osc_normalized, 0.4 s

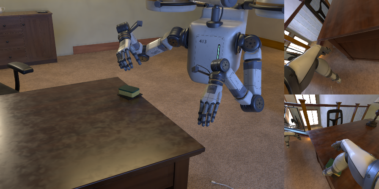R 302 -296 886, 4 56 -83, 99 9 11, 92, tips 15 -7 124, 21 101 125, 4 100 125, -13 101 122, -28 101 104. L 384 86 737, 0 0 -100, -100 0 0, 96, tips 15 12 123, 21 -106 124, 4 -106 125, -13 -107 122, -28 -104 102. Camera 1427 349 1286, -81 -44 -40, -47 88 0

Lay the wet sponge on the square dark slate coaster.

done
